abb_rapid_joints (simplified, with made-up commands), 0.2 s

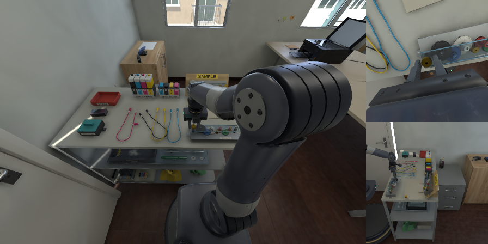R joints -15 18 99 0 63 -169, 421 96 79, 0 0 -100, 6 -100 0, 33. Torso joints 422. Base. Head 0 50. Camera 18 154 594, 64 0 -77, 0 -100 0
MoveAbsJ [-14.8,18.4,98.6,0.0,62.8,-168.5], v10, fine, tool0;
g_MoveTo 33.4;
Set_torso [422.4];
Set_base [0.0,0.0,0.0];
Set_head [0.0,49.9];

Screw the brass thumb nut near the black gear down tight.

MoveAbsJ [-14.8,18.5,98.5,-0.1,62.8,-151.6], v10, fine, tool0;
g_MoveTo 0.4;
Set_base [-0.1,0.0,0.0];
